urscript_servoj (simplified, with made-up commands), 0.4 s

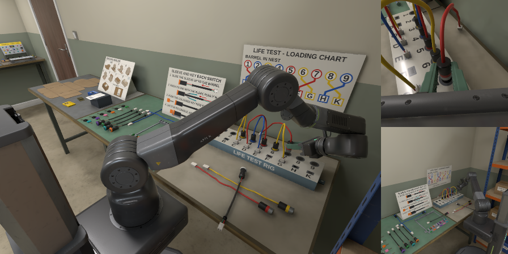R joints 38 72 36 56 95 -113, 658 -287 99, 31 81 -50, 93 -37 -2, 22. Torso joints 466. Base. Camera -144 -414 605, 65 56 -51, 65 -76 -2
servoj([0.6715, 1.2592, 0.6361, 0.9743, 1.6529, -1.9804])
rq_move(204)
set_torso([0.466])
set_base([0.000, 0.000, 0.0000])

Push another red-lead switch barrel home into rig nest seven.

servoj([0.6712, 1.2641, 0.6377, 0.9781, 1.6505, -1.9869])
rq_move(255)
set_base([0.000, 0.000, 0.0002])
